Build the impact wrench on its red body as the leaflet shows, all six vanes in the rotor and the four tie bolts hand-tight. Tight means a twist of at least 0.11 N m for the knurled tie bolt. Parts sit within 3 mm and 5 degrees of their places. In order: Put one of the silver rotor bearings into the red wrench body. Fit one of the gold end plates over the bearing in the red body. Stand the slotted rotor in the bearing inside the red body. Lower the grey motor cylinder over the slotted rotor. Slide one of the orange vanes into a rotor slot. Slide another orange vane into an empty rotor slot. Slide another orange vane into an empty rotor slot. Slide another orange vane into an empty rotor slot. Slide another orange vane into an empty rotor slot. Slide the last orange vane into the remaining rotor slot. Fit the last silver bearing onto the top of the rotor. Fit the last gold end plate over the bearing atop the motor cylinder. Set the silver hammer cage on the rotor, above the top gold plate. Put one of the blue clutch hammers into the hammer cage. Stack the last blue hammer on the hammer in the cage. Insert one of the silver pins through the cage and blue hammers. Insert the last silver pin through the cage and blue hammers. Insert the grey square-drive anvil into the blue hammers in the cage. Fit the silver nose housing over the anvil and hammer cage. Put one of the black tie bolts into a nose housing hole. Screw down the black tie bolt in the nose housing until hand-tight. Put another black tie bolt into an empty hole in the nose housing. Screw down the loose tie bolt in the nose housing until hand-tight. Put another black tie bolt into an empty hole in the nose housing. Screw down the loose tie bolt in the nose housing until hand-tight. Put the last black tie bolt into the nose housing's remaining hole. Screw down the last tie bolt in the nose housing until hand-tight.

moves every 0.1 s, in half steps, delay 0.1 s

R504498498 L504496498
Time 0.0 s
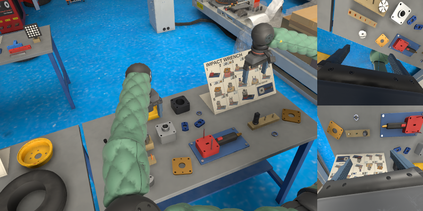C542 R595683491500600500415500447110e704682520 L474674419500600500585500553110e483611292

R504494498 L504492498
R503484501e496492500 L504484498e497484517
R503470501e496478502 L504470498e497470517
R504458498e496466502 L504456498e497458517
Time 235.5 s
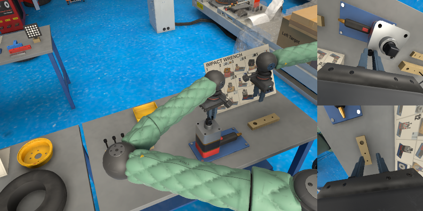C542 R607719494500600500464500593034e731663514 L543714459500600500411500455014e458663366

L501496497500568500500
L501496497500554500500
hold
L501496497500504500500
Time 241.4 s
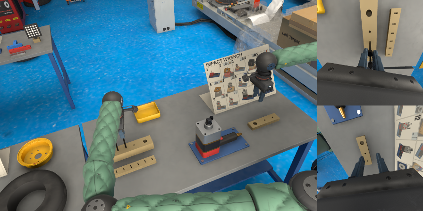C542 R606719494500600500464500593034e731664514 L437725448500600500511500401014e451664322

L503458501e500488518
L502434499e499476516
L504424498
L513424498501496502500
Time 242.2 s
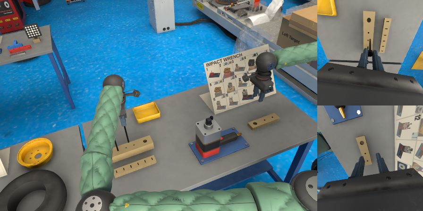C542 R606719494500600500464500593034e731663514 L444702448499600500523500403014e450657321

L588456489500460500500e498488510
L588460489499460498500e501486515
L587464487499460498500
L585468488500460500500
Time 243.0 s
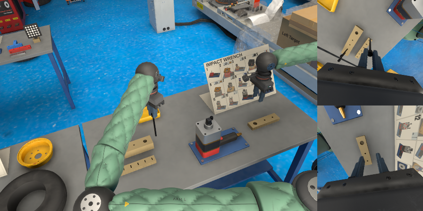C542 R607719494500600500464500593034e731663514 L480689443500600500573500431014e450652321

L588472489500462500500e500484529
L588472489500462500500
L588474489499460498500
L585478488499460498500
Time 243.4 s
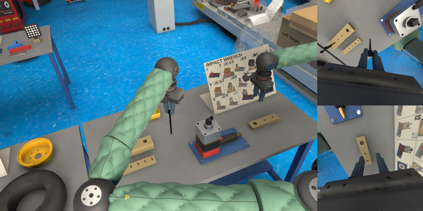C542 R607719494500600500464500593034e731663514 L498684441499600500589501454014e450649325

L588478489502460499500
L588478489500460500500
L585480488499462498500e504486545
L583484489499462498500e507480548
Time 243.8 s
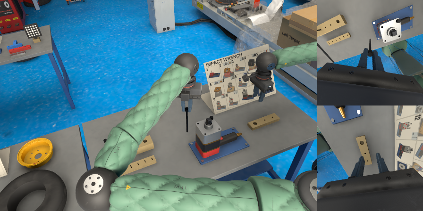C542 R607719494500600500464500593034e731663514 L516680439499600500598500483014e451647332

L579488489500464500500
L568498489500468500500
L550506494502478499500
L530510494499486498500
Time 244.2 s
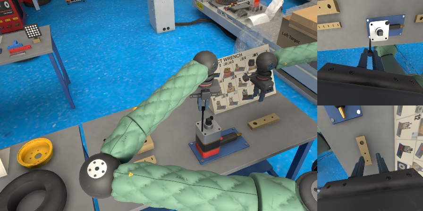C542 R607719494500600500464500593034e731664514 L531679437499600500600501507014e452643340

hold
L501500497
L501498497
hold
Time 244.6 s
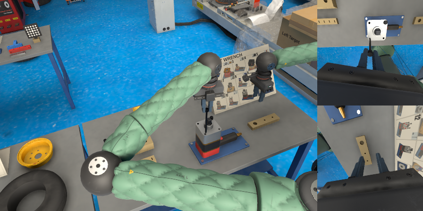C542 R607719494500600500464500593034e731664514 L533680437500600499599500511014e453643343

hold
hold
L500498496
hold
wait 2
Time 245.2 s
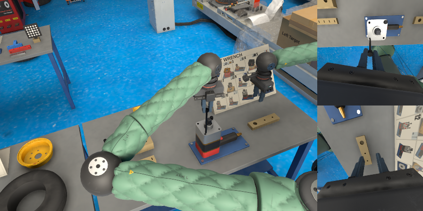C542 R607719494500600500464500593034e731664514 L533680436500600499599500511014e452643342

L499504498503500501500
L497512499
L499516498
L501514497
L501516497501496502500
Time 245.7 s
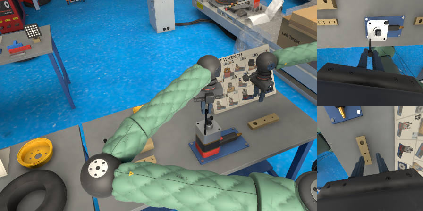C542 R607719494500600500464500593034e731664514 L533683436500600500599500511014e452645342

L502520499501492502500
L502524499500484500500
L501530497500476500500
L499536498502468499500
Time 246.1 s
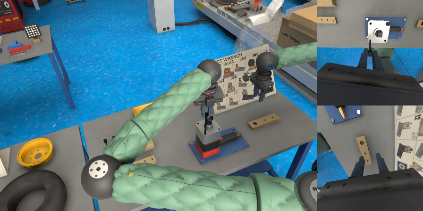C542 R607719494500600500464500593034e731664514 L533688437499600500598501517014e452647342

L499542498502464499500
L501544497500462500500
L501544497500460500500e499516503
L502544499500460500500
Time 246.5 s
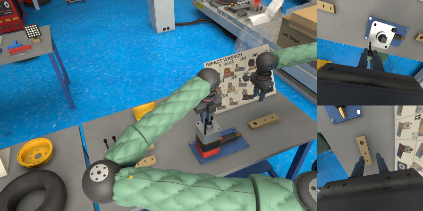C542 R607719494500600500464500593034e731664514 L533697436499600500591500542014e452651341

L502546499500460500500
L501546497500462500500
L501538497502466499500
L501530497502472499500
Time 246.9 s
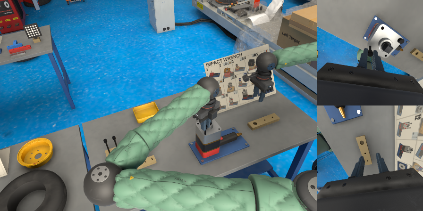C542 R607719494500600500464500593034e731664514 L533707437499600500575500566014e452655341

L501522497500480500500
L502518499500488500500
L502514499
L502508499501512502500
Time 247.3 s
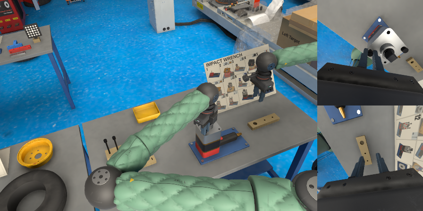C542 R607719494500600500464500593034e731663514 L533713437500600500564500577014e452658340

L501502497501534502500
L499500498500566500500e500496504
Re492506502 L499500498500594500500
L499500498500608500500e503502507
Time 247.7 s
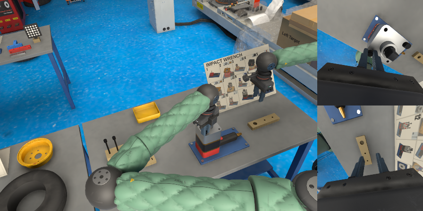C542 R607719494500600500464500593034e731664514 L533714437500600501581500559014e452658341

L499500498499612503500
L499500498499612503500
L499500498498614501500e500500509
Re495504503 L499500498498614501500
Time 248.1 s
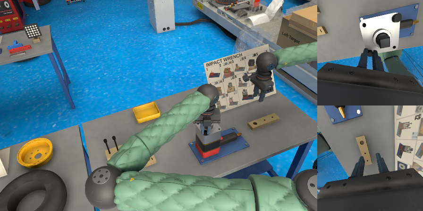C542 R607719494500600500464500593034e731663514 L533714437500600501599500485014e452658341

L499500498501612502500
L499500498501610502500
L499500498501612502500
L499500498501610502500
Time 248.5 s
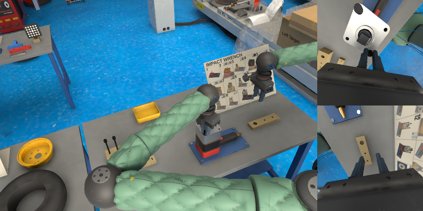C542 R607719494500600500464500593034e731663514 L533714437500600500557500418014e452656341

L497500499501612502500e500498504
L497500499501612502500
L497500499501610502500
L497500499501610502500e500498504
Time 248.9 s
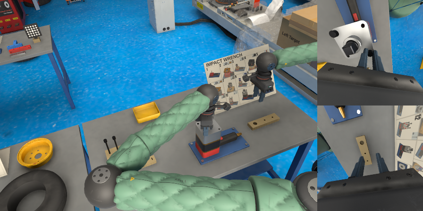C542 R607719494500600500464500593034e731664514 L533714436500600500480500402014e452656340

L497500499501612502500
L497500499501612502500
L497500499501612502500
L497500499501612502500e500498504
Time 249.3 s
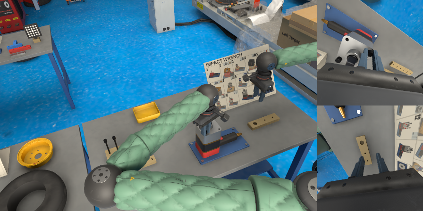C542 R607719494500600500464500593034e731664514 L533714436500600500416500446014e452656340

L498500501501610502500
L498500501501612502500
L498500501501604502500
L498500501501568502500e498498505
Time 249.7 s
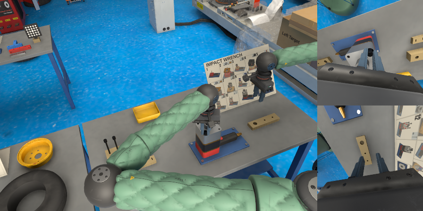C542 R607719494500600500464500593034e731664514 L533714436500600500403500524014e452656341

hold
hold
hold
L500498500503488501515
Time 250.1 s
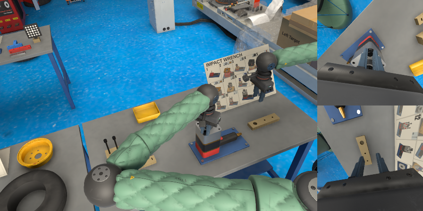C542 R607719494500600500464500593034e731664514 L533714436500600500414500551014e452655341

L500498500503472501508
L500498500501438502500
L500498500501408502500
L501496497502392499500e503504505
